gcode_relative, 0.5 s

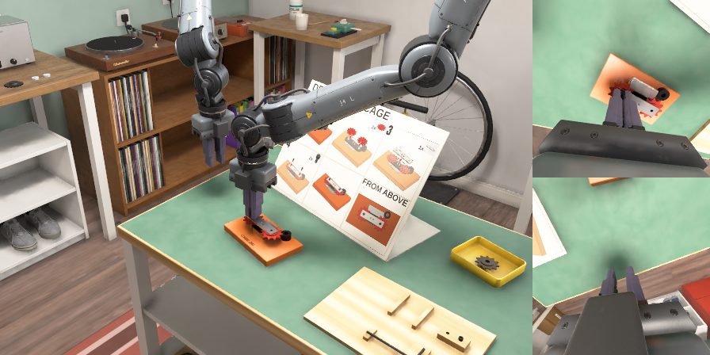R 344 -243 945, 0 0 -100, 100 10 0, 20. L 347 -42 904, -1 0 -100, -42 91 0, 6. Base. Camera 830 819 1539, -45 -75 -49, -86 51 0

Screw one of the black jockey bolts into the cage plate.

T2 G91 G1 X-0.8 Y0.2 Z-0.2 A0.1 B-0.3 C-64.5 S0.1
